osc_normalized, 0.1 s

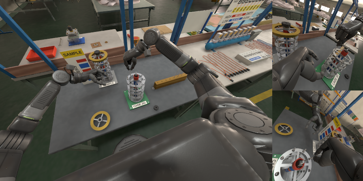R 499 -152 288, 2 5 -100, 42 91 5, 0, tips 15 38 125, 17 54 126, 7 44 68, -10 41 60, -22 40 55. L 499 15 242, -41 -71 -58, -87 50 0, 29, tips 15 -16 125, 15 -76 125, 6 -44 74, -10 -40 66, -21 -39 60. Base. Head -21 54. Camera 66 -27 684, 53 -21 -82, -36 -93 0

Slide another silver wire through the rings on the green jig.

[-0.002, -0.001, -0.058, 0.000, 0.000, 0.000, 1.00, 0.000, 0.000, 0.000, 0.000, 0.000, 0.000, 0.000, 0.000, 0.000, 0.000, 0.000, 0.000, 0.000, 0.000, 0.000, 0.000, 0.000, 0.000, 0.000, 0.000, 0.000, 0.40, 0.000, 0.000, 0.000, 0.000, 0.000, 0.000, 0.000, 0.000, 0.000, 0.000, 0.000, 0.000, 0.000, 0.000, 0.000, 0.000, 0.000, 0.000, 0.000, 0.000]
